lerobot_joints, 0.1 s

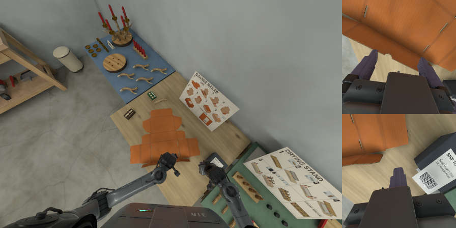R joints -45 19 -9 122 -17 -61 27, 189 -208 118, 19 10 -98, 18 -98 -7, 0. L joints -8 15 -61 104 32 -88 60, 205 22 111, 0 2 -100, 49 -87 -2, 94. Torso joints 638. Base. Camera 216 3 965, 36 2 -93, 6 -100 0
{"right_j1.pos": -44.7, "right_j2.pos": 18.9, "right_j3.pos": -9.1, "right_j4.pos": 121.8, "right_j5.pos": -17.2, "right_j6.pos": -60.6, "right_j7.pos": 26.5, "right_grip.pos": 0, "left_j1.pos": -8.3, "left_j2.pos": 14.9, "left_j3.pos": -61.4, "left_j4.pos": 104.2, "left_j5.pos": 31.6, "left_j6.pos": -88.1, "left_j7.pos": 60.2, "left_grip.pos": 100, "t1.pos": 638.1, "forward.pos": 0.0, "left.pos": 0.0, "turn_left.pos": 0.0}

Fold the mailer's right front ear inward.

{"right_j1.pos": -44.7, "right_j2.pos": 18.9, "right_j3.pos": -9.1, "right_j4.pos": 121.8, "right_j5.pos": -17.1, "right_j6.pos": -60.6, "right_j7.pos": 26.5, "right_grip.pos": 0, "left_j1.pos": -12.7, "left_j2.pos": 15.7, "left_j3.pos": -55.0, "left_j4.pos": 106.8, "left_j5.pos": 22.2, "left_j6.pos": -86.1, "left_j7.pos": 46.4, "left_grip.pos": 100, "t1.pos": 638.1, "forward.pos": -0.2, "left.pos": 0.0, "turn_left.pos": 0.0}
